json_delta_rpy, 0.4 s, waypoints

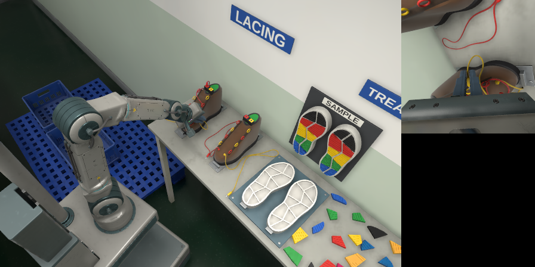R 537 -78 106, 65 -15 -75, -63 45 -63, 7. Camera -97 -545 1034, 49 36 -79, 59 -80 0

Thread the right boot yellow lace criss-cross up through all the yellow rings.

{"arm": {"position": {"x": 4.7, "y": 9.2, "z": 2.3}, "rotation": {"roll": 0.1, "pitch": 0.2, "yaw": -0.2}, "grip": 0.00}}
